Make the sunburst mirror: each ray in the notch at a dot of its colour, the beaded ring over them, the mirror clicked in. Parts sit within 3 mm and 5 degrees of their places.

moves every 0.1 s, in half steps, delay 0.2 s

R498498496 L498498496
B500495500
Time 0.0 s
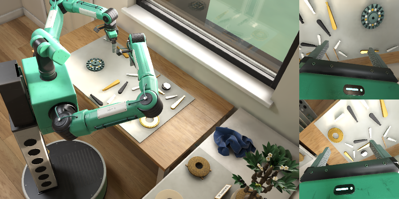C549 R495805567500600499462501592110e510763476 L455821641499600499462500592110e374780684

B501483500
B502466500
B503453500
B503446500
L500496496 B503446500
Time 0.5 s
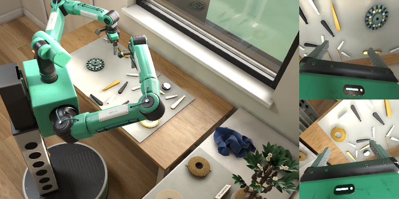C549 R498805559500600498462501592110e513763470 L458822633499600499461501592110e377779678

B503452501
B502466501
B501482500
hold
R494498507
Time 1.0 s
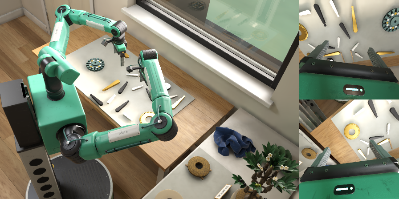C549 R509805536499600499462500592110e525763447 L469821610499600500461500592110e388780654

hold
hold
hold
R505498481 L504508500500502500460
R509498466500504500500 L509522511500506500460
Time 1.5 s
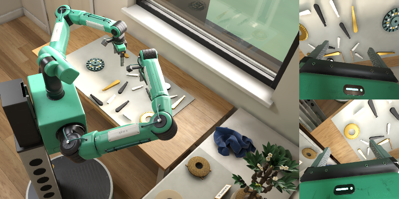C549 R509805537500600499462501592110e525763447 L469821611499600499461500592110e388780654

R520498437500506500500 L517548525500512500460
R530500408502510499500 L529566536502518499460
R538500383502512499500e498516385 L536580543502520499460
R542498366500512500500e489518370 L543586549502524499477
R544496361500514500500e481526366 L544590555502526499500
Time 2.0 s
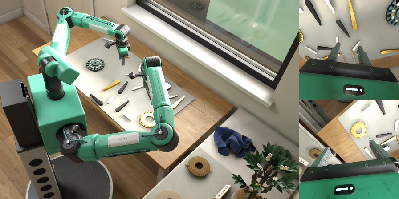C549 R514805523500600500467500594110e526765434 L474833617499600499471500596037e389783655

R545498363500514500500e473532372 L544588555501526497500
R546498364500514500500e465534375 L543590553501526497500
R542498371500512500500e460534389 L542588552501524497500
R534498393500510500500e464530413 L534584542502520499500
R525500422500508500500e473524442 L524580531502514499500
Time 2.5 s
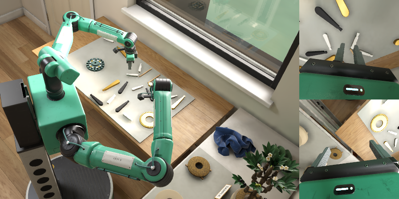C549 R526805484500600501479499598110e517773394 L486859633500600499495500600025e397792655

R513498455e485512470 L514560518501508497500
R505498481497502499500 L506538508
R499498494 L501516502
hold
hold
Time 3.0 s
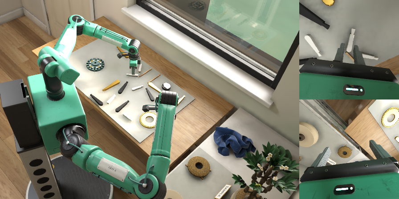C549 R530805473500600500483500599110e512777385 L490873637500600500502500600025e401796655

hold
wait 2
R497498499 L497496499
R497496499 L497494499
hold
R497498499
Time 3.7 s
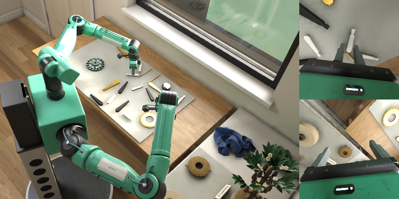C549 R529805473500600500483500599110e512776385 L490873637500600500502500600025e401796655

hold
L498500501
L497510503
L498520505500502500500
L497530503
L498534501e514508498
L497530499
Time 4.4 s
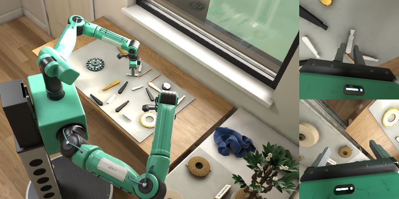C549 R529805473500600500483500599110e512776385 L490876638500600500503500600025e401797655

L499520498
hold
hold
hold
L499498498500500500484
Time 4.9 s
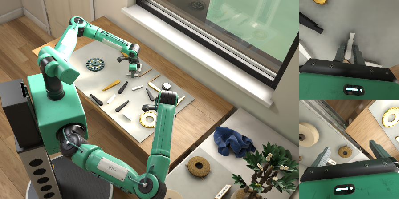C549 R529805473500600500483500599110e512776385 L490882638500600500503500600025e402798655

hold
hold
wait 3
L498496501
L498492501
L497484499
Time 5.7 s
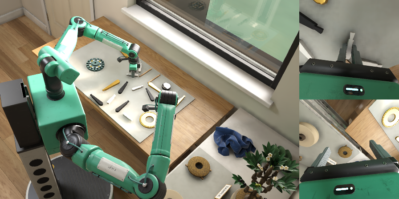C549 R529805473500600500483500599110e512776385 L490882638500600500503500600015e403798655

L497472499
L491458504500494500500
L478448510500484500500
L457452521500468500500
L433466536500450500500
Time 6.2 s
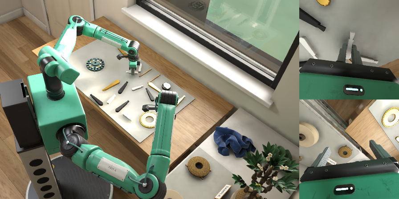C549 R529805473500600500483500599110e512776385 L488874639500600500498500600015e399796655

L412482549500436500500
L398492557500424500500
L391498560498420501500
L387500562498416501500
L391498560500418500500
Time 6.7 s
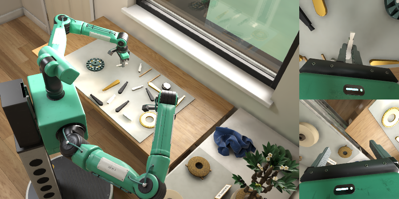C549 R529805473500600500483500599110e512776385 L466869653500600500442500582015e374798656

L391498560500416500500
L390498559500418500500
L390498559501418502500e414518468
L393500560501420502500e421522464
L393502560500420500500e427524462
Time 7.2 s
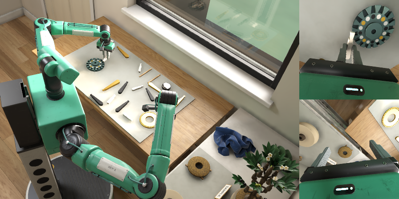C549 R529805473500600500483500599110e512776385 L437869669500600500402500520015e347802649

L405508552500428500500e440518467
L427520538500444500500e462510477
L452528525500464500500e482506488
L475526513500482500500e491506493
L491516504e500502500
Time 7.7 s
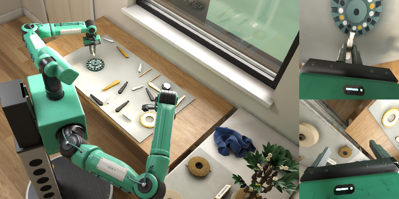C549 R529805473500600500483500599110e512777385 L416873681500600499407500464015e333807642

L497506499502498499500
hold
hold
hold
hold
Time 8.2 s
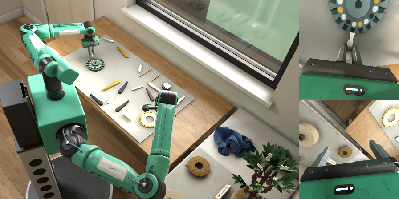C549 R529805473500600500483500599110e512777385 L415876682500600500408500462015e332807642

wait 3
L500502496
L500506491
L500508491500498500500
L499506492
hold
hold
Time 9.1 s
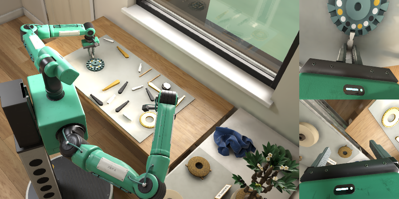C549 R529805473500600500483500599110e512777385 L415877681500600500408500461015e333807642

hold
L499500498
L499504498
L499506498
L499506498
L499506498
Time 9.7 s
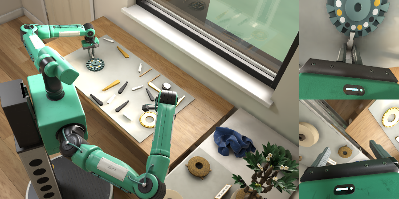C549 R529805473500600500483500599110e512777385 L415879681500600500408500461015e333807642

L499508498
L499508498
L499506498
L499504498
hold
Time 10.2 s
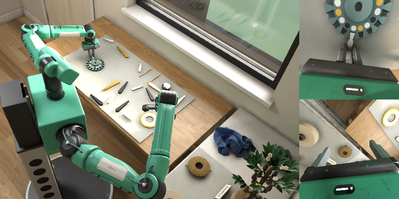C549 R529805473500600500483500599110e512777385 L415881681500600500408500461015e333807642

hold
L499500498500500500512
hold
hold
hold
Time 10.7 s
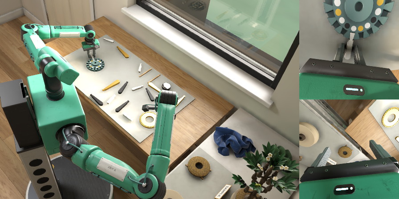C549 R529805473500600500483500599110e512777385 L415882681500600500408500461027e333806642

L499496498
L499492498
L499482498
L499470498
L502458490500504500500
L511448476500510500500
L526450454500522500500
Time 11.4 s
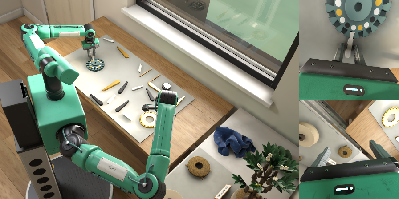C549 R529805473500600500483500599110e512777385 L415878681500600500408500461027e332807642

L542464427500536500500
L554480404501548502500
L565492389501556502500e537496521
L569498383500558500500
L569498383499558498500
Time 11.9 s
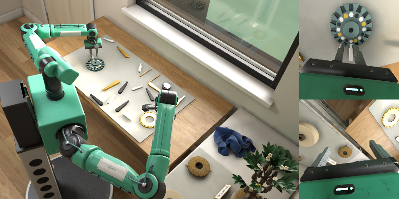C549 R529805473500600500483500599110e512777385 L425869664499600500401499490027e336806644

L569498378498560501500
L568498381500560500500
L569498383500558500500
L566500386497556499500e608478532
Re500498500 L556506399497550499500e607478525
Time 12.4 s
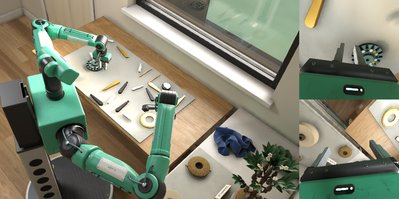C549 R529805473500600500483500599110e512777385 L443869633500600501409499542027e356801652

L545518417500540500500e598480519
L530526448500526500500e572492510
L516524471499514498500e539502505
L506516489
hold
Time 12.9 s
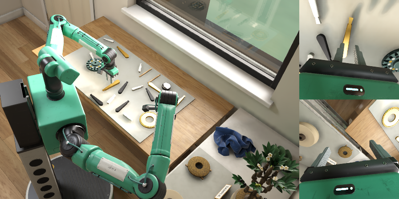C549 R530805473500600500483500599110e512776385 L454872613499600501429499570027e375798656

L497500499500500500500
hold
hold
L500498500
L500498500500500500504
L501506502
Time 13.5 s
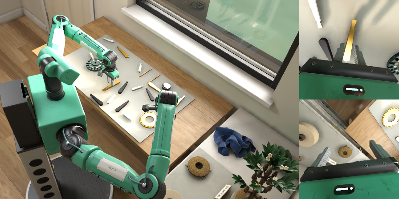C549 R529805473500600500483500599110e512776385 L455875611500600501431500572027e377798656

L503514503
L503524503
L501526502
L498522501
L498514501
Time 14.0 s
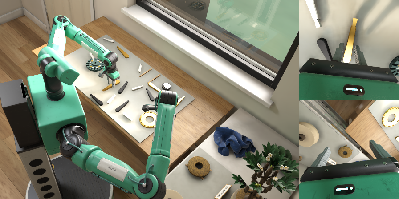C549 R529805473500600500483500599110e512776385 L456879612500600500431499572031e378800656

L499506498
hold
hold
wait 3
L496498502
hold
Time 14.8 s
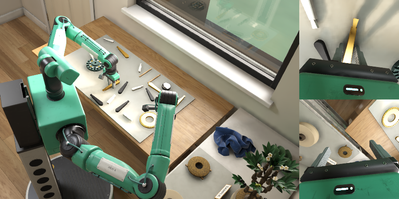C549 R529805473500600500483500599110e512776385 L456881612500600501431499572031e379800656

hold
hold
L499500498500500500484
hold
hold
hold
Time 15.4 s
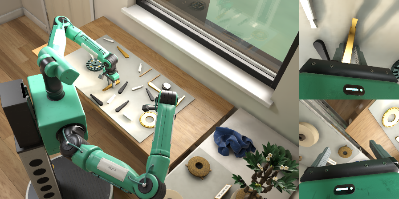C549 R529805473500600500483500599110e512776385 L456882613500600500431499572021e379800656

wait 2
L499498498500500500490
L499494498
L497488499
L497478499
L499466503
L497454514
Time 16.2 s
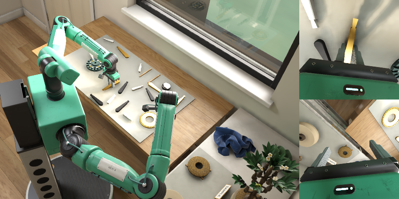C549 R529805473500600500483500599110e512776385 L456879612500600500431500572020e378800656

L494448531
L488458558
L483474582500498500500
L480488600
L481496611
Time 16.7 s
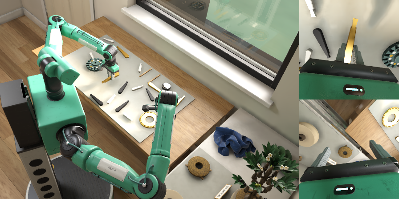C549 R529805473500600500483500599110e512776385 L454869624500600500430500572020e368799655

L480498615
L479498616
L479498616503498501500
L478498614
L479500612502498499500
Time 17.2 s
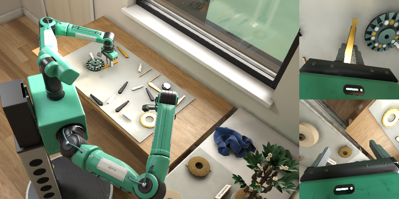C549 R529805473500600500483500599110e512776385 L449869654500600500430500571020e358801653

L481506606
L486520587e512494503
L489532564e518494505
L494532537e517498504
Re501504502 L496524515e512500503
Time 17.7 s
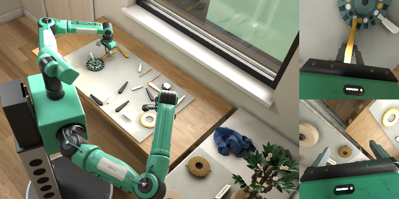C549 R529805473500600500483500599110e512776385 L445873679500600500429500571020e358801653

L499510503
hold
hold
hold
hold
hold
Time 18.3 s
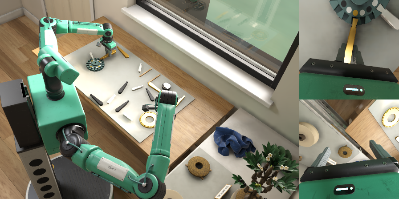C549 R529805473500600500483500599110e512776385 L445877681500600500429500571020e359801653

L500498496
hold
hold
L499496498
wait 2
L499500498
L499504498500498500500
L499508498
L499508498
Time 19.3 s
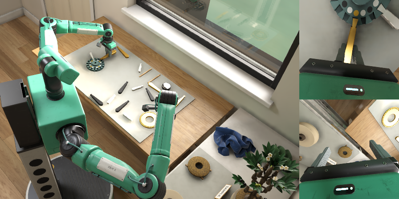C549 R529805473500600500483500599110e512776385 L445877681500600500429500570020e359801653

L499508498
L497510499
L497510499
L499510498
L499506498
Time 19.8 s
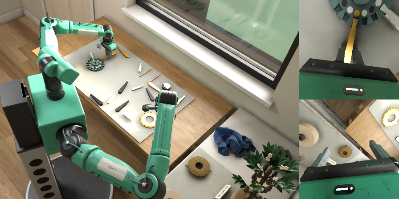C549 R529805473500600500483500599110e512776385 L445880681500600500429500570020e360801653

hold
L499498498
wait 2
L499498498500500500510
L499496498500500500507
hold
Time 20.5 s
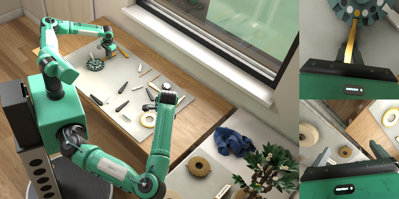C549 R529805473500600500483500599110e512776385 L445882681500600500429500570020e360801653

hold
hold
L498494496
L498486496
L499472498
L498460505500504500500
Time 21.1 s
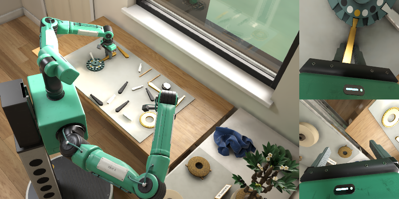C549 R529805473500600500483500599110e512776385 L445881681500600500429500570027e360801653

L496450517500514500500
L494450537500530500500
L495462563502550499500
L494478586503568501500
L490490602501580502500
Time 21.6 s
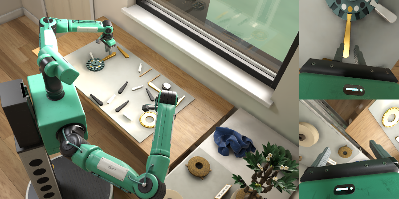C549 R529805473500600500483500599110e512776385 L445872685500600500436500577027e359800653

L491494611501586502500
L491498609503588501500e566492511
L491504600502580499500e569492509
L492514582502564499500
L494524557503546501500
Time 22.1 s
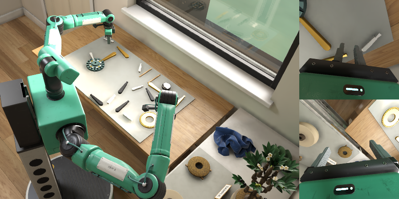C549 R529805473500600500483500599110e512776385 L443869714500600499509501600027e374799656

L496526530503526501500
L496518511502512499500
L498508501
hold
hold
